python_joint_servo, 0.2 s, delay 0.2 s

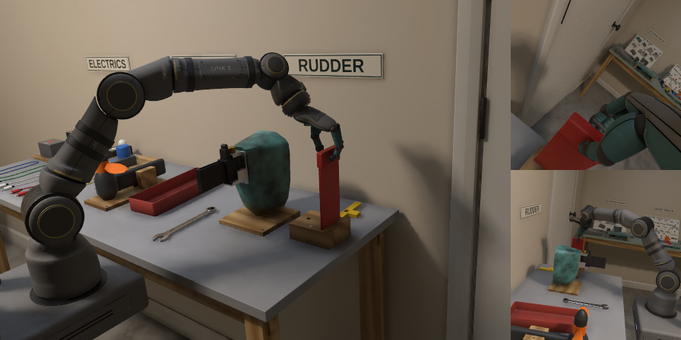R joints 19 32 -13 63 -24 60 72, 532 -324 206, 17 0 -99, 0 -100 0, 11, tips 13 26 104, 19 50 105, 6 49 105. Torso joints 457. Base. Camera -325 -903 522, 70 65 -31, 66 -75 -9
arm.servo_j([0.331, 0.565, -0.230, 1.104, -0.416, 1.054, 1.255])
arm.gripper.move(0.011)
arm.move_thumb(0.013, 0.026, 0.104)
arm.move_index(0.019, 0.050, 0.105)
arm.move_middle(0.006, 0.049, 0.105)
torso.move(0.457)
base.move(0.000, 0.000, 0.000)

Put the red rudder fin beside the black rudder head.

arm.servo_j([0.336, 0.566, -0.226, 1.058, -0.407, 1.094, 1.232])
arm.gripper.move(0.000)
arm.move_thumb(0.014, 0.041, 0.100)
arm.move_index(0.018, 0.042, 0.102)
arm.move_middle(0.005, 0.043, 0.102)
